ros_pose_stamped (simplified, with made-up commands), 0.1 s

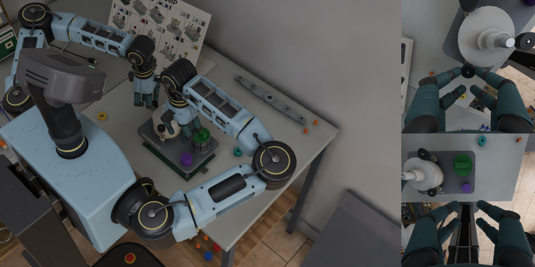R 343 -37 260, 0 0 -100, -1 -100 0, 29, tips 18 -22 131, 19 23 131, -19 23 131, -19 -23 131. L 399 175 168, 0 0 -100, -87 -50 0, 19, tips 19 18 131, 19 -18 130, -19 -11 129, -19 11 129. Base. Camera -145 -567 1230, 43 41 -81, 68 -73 0
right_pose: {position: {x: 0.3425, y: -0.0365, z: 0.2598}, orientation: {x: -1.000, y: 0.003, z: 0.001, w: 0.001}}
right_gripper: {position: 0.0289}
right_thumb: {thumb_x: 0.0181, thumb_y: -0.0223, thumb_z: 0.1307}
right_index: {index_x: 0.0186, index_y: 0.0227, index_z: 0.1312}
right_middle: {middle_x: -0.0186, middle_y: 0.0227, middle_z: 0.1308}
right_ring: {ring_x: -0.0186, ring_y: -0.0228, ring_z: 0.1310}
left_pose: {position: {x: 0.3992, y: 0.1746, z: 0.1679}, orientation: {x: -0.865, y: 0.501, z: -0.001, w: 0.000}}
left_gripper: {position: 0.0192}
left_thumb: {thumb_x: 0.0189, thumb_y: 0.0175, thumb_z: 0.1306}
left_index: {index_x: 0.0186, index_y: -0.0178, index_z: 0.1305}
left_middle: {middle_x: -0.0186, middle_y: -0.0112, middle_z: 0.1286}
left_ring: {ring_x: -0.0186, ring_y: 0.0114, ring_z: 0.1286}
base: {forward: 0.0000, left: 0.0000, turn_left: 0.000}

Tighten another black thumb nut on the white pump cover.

right_pose: {position: {x: 0.3423, y: -0.0365, z: 0.2599}, orientation: {x: -1.000, y: 0.003, z: 0.001, w: 0.001}}
right_gripper: {position: 0.0294}
right_thumb: {thumb_x: 0.0180, thumb_y: -0.0225, thumb_z: 0.1308}
right_index: {index_x: 0.0186, index_y: 0.0231, index_z: 0.1313}
right_middle: {middle_x: -0.0186, middle_y: 0.0223, middle_z: 0.1308}
right_ring: {ring_x: -0.0186, ring_y: -0.0230, ring_z: 0.1310}
left_pose: {position: {x: 0.3993, y: 0.1756, z: 0.1682}, orientation: {x: -0.856, y: 0.516, z: 0.000, w: 0.000}}
left_gripper: {position: 0.0020}
left_thumb: {thumb_x: 0.0189, thumb_y: -0.0114, thumb_z: 0.1130}
left_index: {index_x: 0.0186, index_y: 0.0246, index_z: 0.1000}
left_middle: {middle_x: -0.0186, middle_y: 0.0238, middle_z: 0.1018}
left_ring: {ring_x: -0.0186, ring_y: -0.0236, ring_z: 0.1018}
base: {forward: 0.0000, left: -0.0002, turn_left: -0.001}
